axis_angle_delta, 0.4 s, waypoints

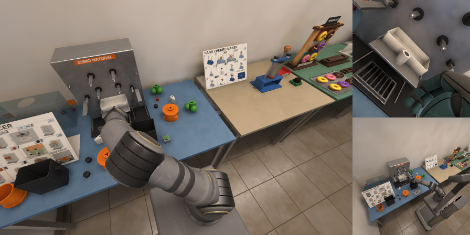R 532 234 195, 8 1 -100, 99 -8 8, 30, tips 13 18 104, 17 60 105, 4 61 105. Base. Camera 11 132 784, 60 -23 -77, -36 -93 0

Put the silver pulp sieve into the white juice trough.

position: -0.1 0.0 0.1; gripper: 3.0; thumb: 0.0 0.0 0.0; index: 0.0 0.0 0.0; middle: 0.0 0.0 0.0
base: -7.8 -2.3 0.1
